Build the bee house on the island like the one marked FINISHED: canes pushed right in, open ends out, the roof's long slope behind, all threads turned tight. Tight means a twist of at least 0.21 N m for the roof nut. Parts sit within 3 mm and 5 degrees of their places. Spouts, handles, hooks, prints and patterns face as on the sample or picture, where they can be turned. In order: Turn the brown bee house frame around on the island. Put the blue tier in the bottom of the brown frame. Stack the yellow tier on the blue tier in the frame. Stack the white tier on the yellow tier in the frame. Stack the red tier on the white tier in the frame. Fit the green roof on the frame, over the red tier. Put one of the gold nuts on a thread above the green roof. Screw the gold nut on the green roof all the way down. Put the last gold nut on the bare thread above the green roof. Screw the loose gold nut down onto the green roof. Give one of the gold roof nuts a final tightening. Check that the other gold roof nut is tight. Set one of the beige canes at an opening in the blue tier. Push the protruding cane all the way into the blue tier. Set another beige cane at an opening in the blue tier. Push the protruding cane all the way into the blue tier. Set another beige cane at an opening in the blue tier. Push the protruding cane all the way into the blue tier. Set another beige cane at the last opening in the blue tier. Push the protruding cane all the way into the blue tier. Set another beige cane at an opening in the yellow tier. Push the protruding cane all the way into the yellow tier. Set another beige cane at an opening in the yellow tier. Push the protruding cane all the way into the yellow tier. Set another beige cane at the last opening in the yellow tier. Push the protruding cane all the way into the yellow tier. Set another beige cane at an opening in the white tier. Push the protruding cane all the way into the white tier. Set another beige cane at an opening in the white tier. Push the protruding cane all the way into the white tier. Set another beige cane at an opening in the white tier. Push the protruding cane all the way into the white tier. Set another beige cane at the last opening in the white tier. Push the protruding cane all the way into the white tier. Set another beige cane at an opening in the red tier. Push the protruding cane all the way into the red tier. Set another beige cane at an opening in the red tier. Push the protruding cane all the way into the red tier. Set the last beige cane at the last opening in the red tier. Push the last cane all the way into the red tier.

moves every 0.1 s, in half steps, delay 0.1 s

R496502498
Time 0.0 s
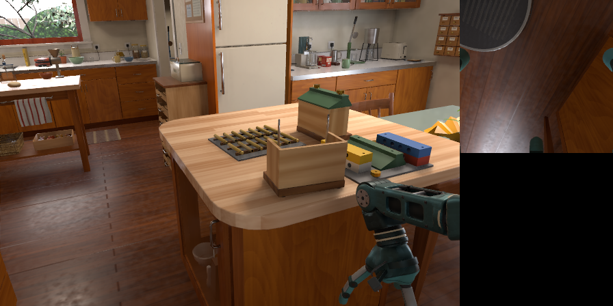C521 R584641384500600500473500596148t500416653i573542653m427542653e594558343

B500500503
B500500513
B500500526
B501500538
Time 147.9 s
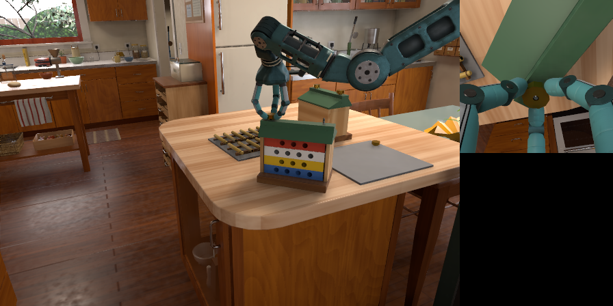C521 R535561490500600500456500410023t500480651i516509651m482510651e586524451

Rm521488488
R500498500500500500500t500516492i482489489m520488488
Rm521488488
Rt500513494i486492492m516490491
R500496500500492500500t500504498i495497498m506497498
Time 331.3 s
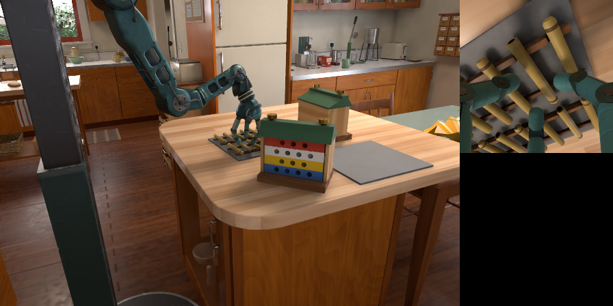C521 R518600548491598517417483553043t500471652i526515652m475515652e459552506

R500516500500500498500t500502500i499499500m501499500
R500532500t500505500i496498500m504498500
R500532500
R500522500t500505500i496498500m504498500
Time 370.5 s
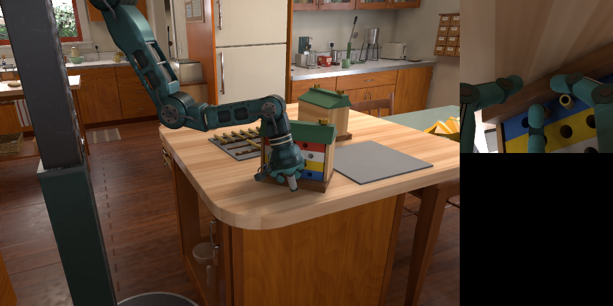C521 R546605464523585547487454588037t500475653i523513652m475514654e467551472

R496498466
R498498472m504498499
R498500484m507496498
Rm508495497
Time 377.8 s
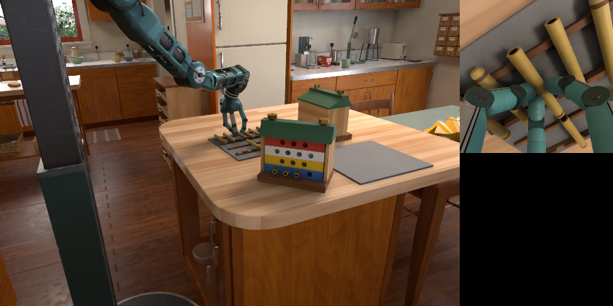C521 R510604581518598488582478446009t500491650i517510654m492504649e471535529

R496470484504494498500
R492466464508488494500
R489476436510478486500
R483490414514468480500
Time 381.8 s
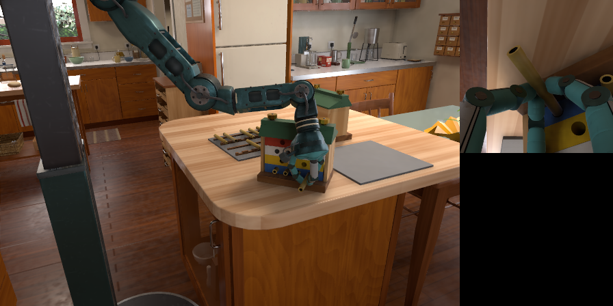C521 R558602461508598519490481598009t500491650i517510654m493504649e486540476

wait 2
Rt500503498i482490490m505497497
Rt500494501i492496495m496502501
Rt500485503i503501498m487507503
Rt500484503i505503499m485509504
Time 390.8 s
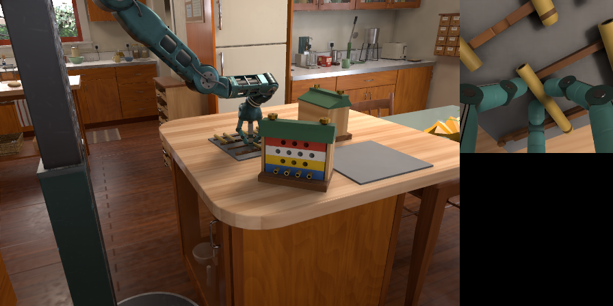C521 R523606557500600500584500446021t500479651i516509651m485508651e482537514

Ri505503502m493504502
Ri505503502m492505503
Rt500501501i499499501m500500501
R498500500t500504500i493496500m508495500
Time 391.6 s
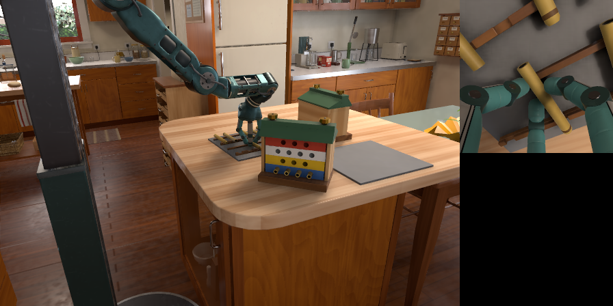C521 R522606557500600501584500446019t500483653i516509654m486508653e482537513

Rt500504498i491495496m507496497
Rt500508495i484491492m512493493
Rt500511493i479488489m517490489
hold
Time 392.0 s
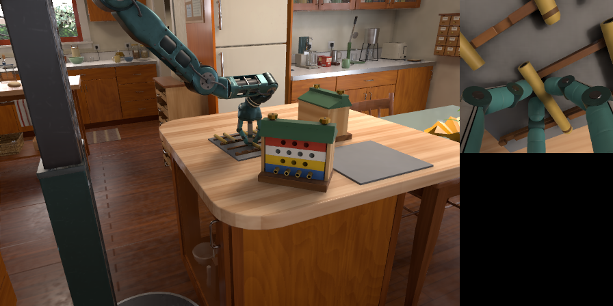C521 R522606557500600500584500446011t500488650i516509653m491505651e482537513

Rm513493492
Rt500505498m510494494
hold
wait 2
R500498500
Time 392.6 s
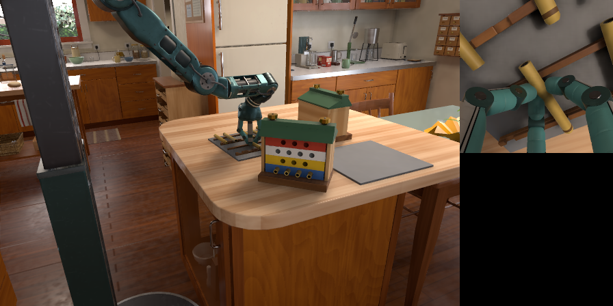C521 R522606557500600500584500446008t500491649i517510654m493504649e482537513

R500494500
R500488500
R500484500
R500484500
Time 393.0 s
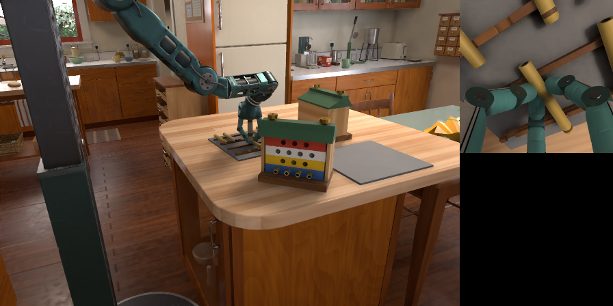C521 R523604557500600500584500446008t500491649i517510654m493504649e481538513

R500482498500500498500
R496474492502498494500
R490470484506494486500
R482484466512486472500
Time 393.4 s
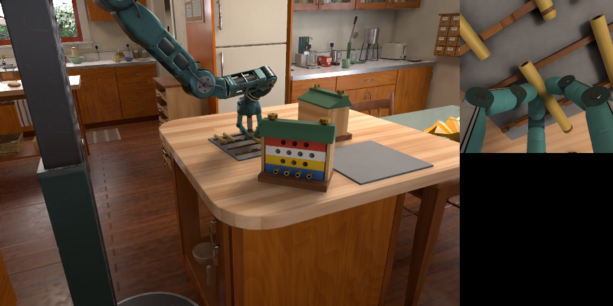C521 R522599555505600503585497447008t500491649i517510654m493504649e477542510

R475502448514480460500
R465508426515472452500
R457506410511464448500
R455504398501456448500
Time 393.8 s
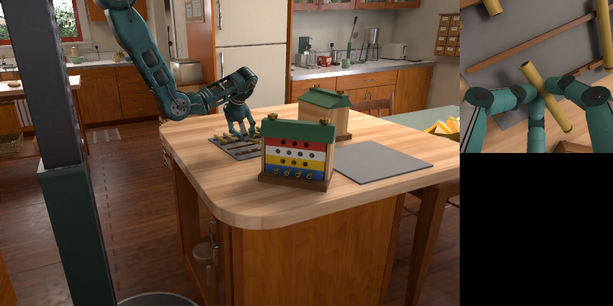C521 R516599540536592517589472464008t500491649i517510654m493504649e453556494

R459504390491452452500
R465506386480450460500
R473510384472450466500
R479510382466448476500
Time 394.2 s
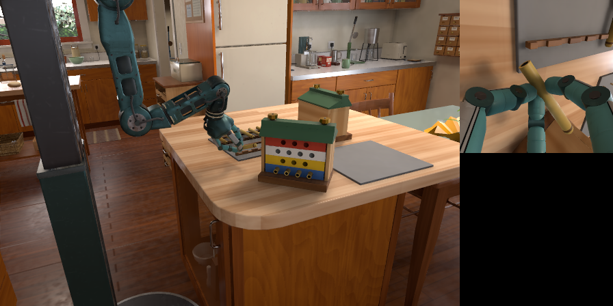C521 R508600516555580525582443502008t500491649i517510654m493504649e430560483

R483508380462448484500
R491504382458448492500
R497498384456446498500
R511492392456446504500
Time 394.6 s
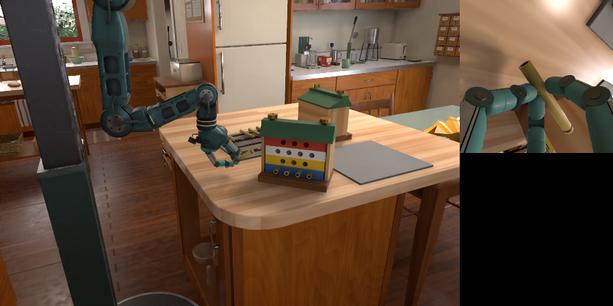C521 R505601490551583524567444549008t500491649i517510654m493504649e423559483

R525488402456446510500
R541484414458446516500
R557482427462446520500
R573480441466444524500
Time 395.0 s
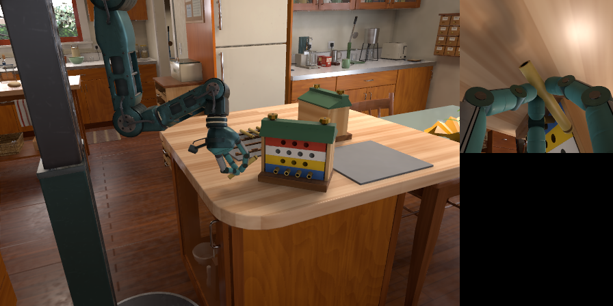C521 R511598471533593516543470585008t500491649i517510654m493504649e437560483

R583480451468444526500
R586484461472444528500
R584486467476448528500
R570488481482458524500
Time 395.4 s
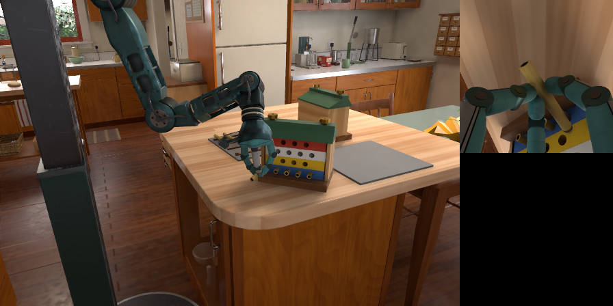C521 R529595461509600505507494600008t500491649i517510654m493504649e461554481

R552492495488468516500
R532498506494482508500
R514498510498494502500
R504498508500498500500
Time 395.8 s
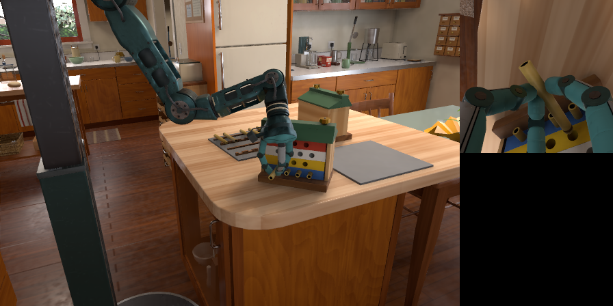C521 R536594462499600500492500600008t500491649i517510654m493504649e470551482

hold
hold
hold
R506500510498502500500
R510500522
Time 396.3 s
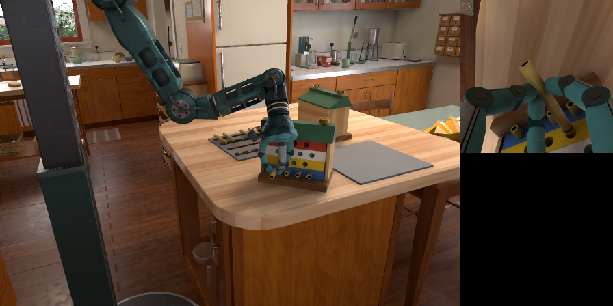C521 R536594462499600500491500600008t500491649i517510654m493504649e471550482

R510500524498500500500
R508500520
R506500514
hold
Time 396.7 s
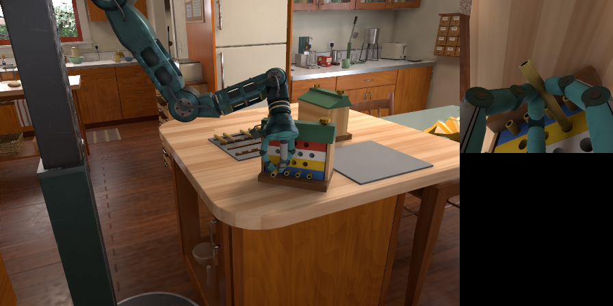C521 R538594466499600498492502600008t500491649i517510654m493504649e472550484

hold
hold
Rt500499499i485492491m504498497
R502498502t500490502i497498496m493504501
Rt500484503i504503498m485508503
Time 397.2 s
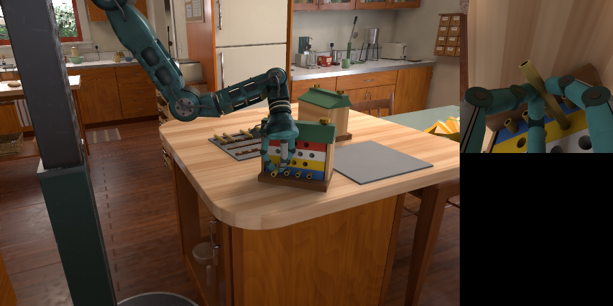C521 R538594466499600498492501600010t500489649i517510653m492504649e472550484

Rt500484504i506503499m484509504
Rt500489502i507504500m485508503
R500500500t500496501i504502500m493504501
Ri501501500
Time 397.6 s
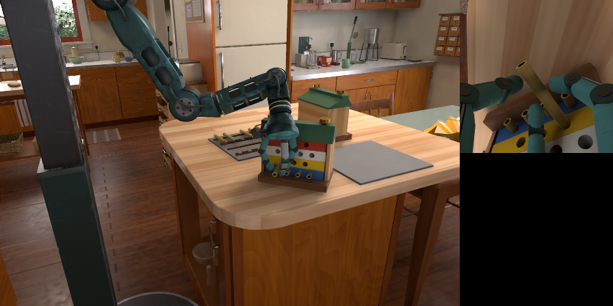C521 R538594466499600499492501600037t500473652i523513652m477513652e472550484

Rt500501500m498501500
R500498500
R498500492504500498500
R486508470522500490500m499501501
R473516446544500480500m501500500
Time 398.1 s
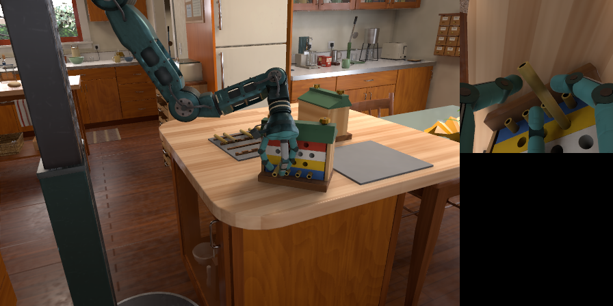C521 R538594465501600502492498600037t500474652i523513652m476514652e470551481

R465518432554498475500m502499500
R463518430554498473500
R467514446544500478500
R472508470530500484500
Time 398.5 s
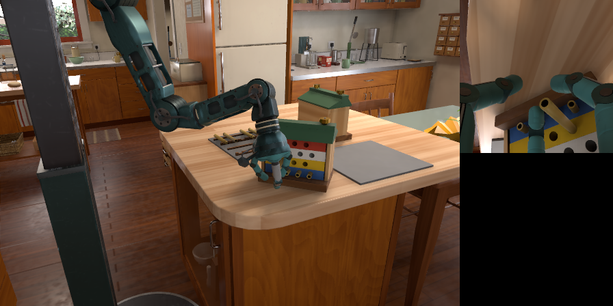C521 R531598452518590540487462592036t500474652i523513652m477513653e459554471

R476506494514500492500
R478502508
R486500510
hold
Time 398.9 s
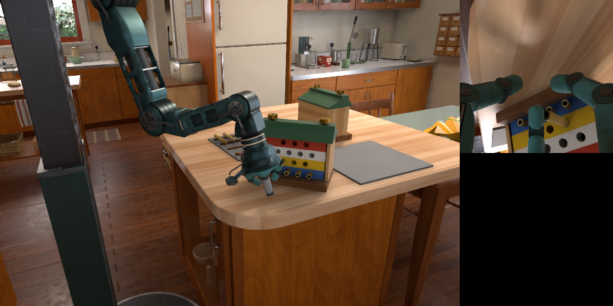C521 R526599451523585548485454588036t500474652i523513652m477513653e454556471

hold
hold
hold
hold
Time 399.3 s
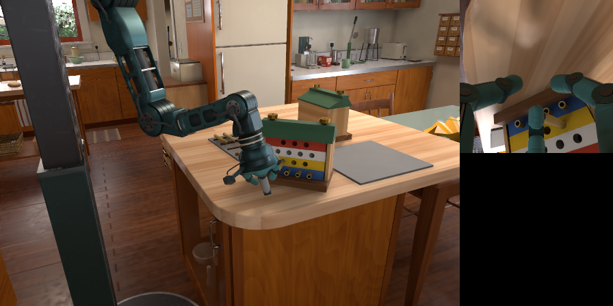C521 R526599451523585548485454588036t500474652i523513652m477513653e454556471

R504498500
R506498500
R508498506
R510498514
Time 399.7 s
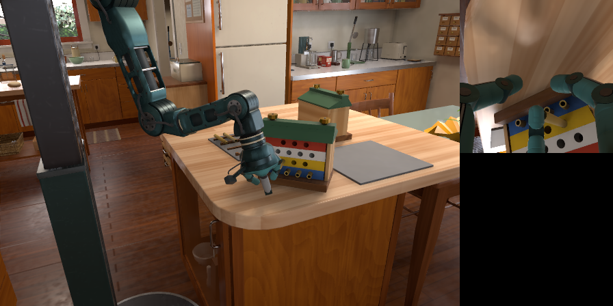C521 R527599451523585548485454588036t500474652i523513652m477513653e455556471

R510496522
R512494530
R520496546
R525498560m495503502
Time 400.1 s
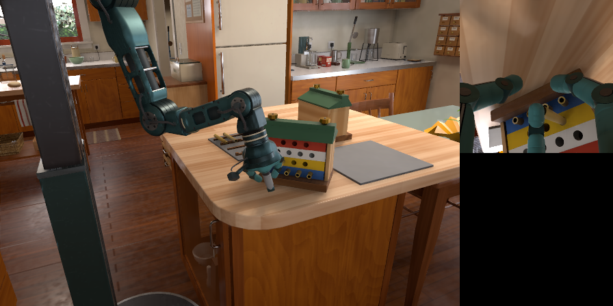C521 R529598456523585548486454588032t500474652i523513652m482510651e456556472

R529500566m493504503
R529500564m491505503
R521502550m490506504
R514502534m489506504
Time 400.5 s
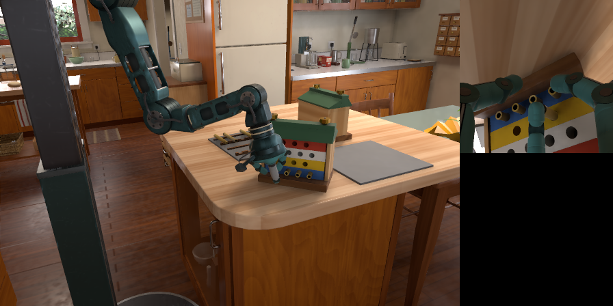C521 R535597468523585548486454588032t500474652i523513652m483510650e458555476

Rm489507504
R502500504m489506503
R498500484m490506503
R494498470
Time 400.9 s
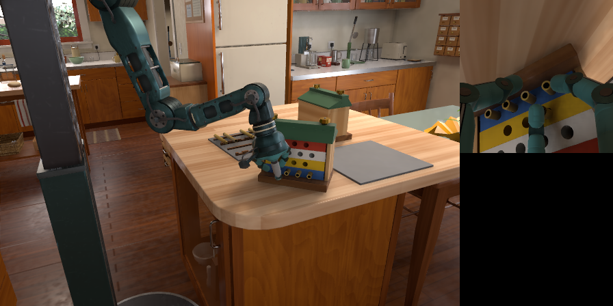C521 R536597470523585548485454588036t500474652i523513652m477513653e458555476

R494498466m496502501
R498498472m504497498
R500498484m506496498
hold
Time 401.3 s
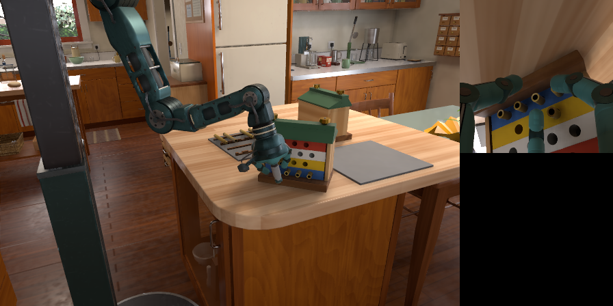C521 R535597464523585548485454588040t500474652i523513652m473516654e459555474

hold
hold
R490502492500498500500t500496500i503502501m498501500
R480502484
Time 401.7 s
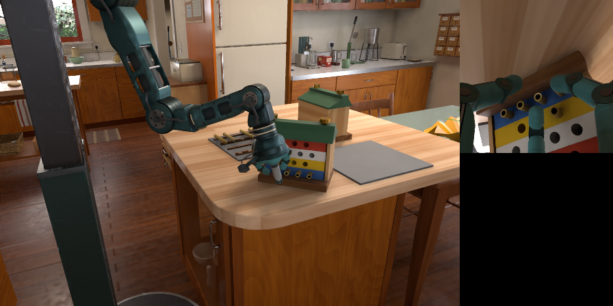C521 R535597464523585548485454588037t500474652i523513652m477514653e458555473

R466502492496496498500i503502500
R452504509492490496500
R436508543488484496500
R427510575486480494500
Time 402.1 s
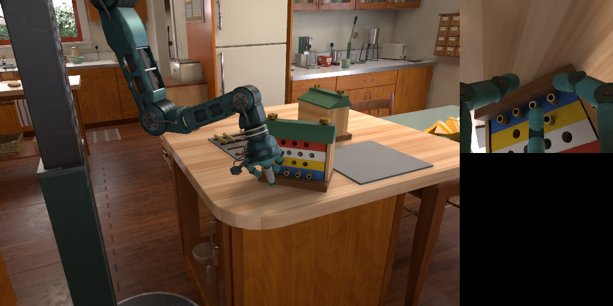C521 R526598463522586546479458588043t500470653i526515652m475515653e448558477

R431508597486478494500
R441504607486476496500
R457500612486474498500
R473496616486474500500
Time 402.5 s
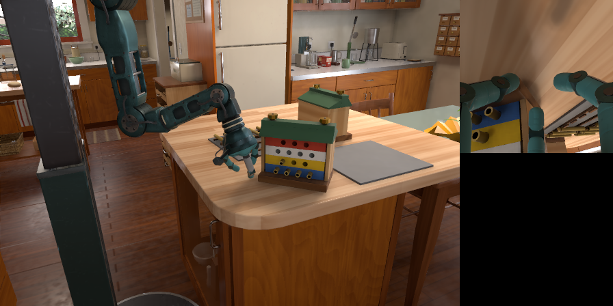C521 R512599485518590539463470588043t500470653i526515652m474515653e431560483

R487492622488476502500
R495490624490476502500
R499488624490476502500
R499488626492476504500
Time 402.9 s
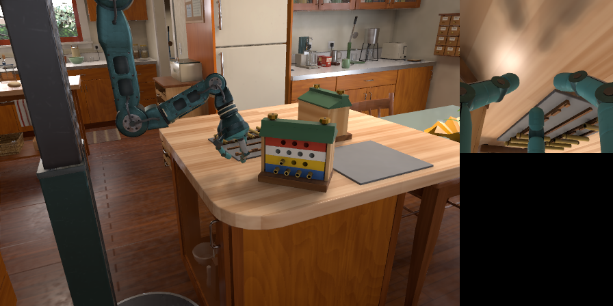C521 R509598511511594532447478582043t500470653i526515652m474515653e436560485

R497488626492476504500
R495488624492476504500
R493490624492476504500
R491492624492476504500
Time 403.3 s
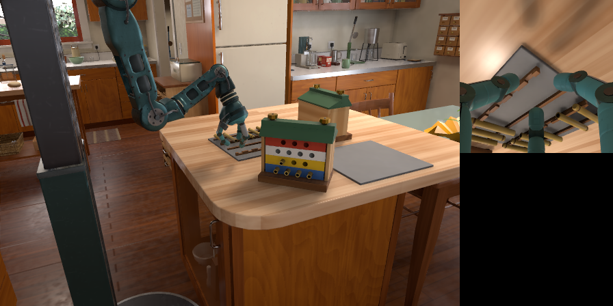C521 R508595537503597526434483573043t500470653i526515652m474515653e447557497

R491494624494476506500
R493496622494476506500
R493498614494478504500
R491504600496480504500
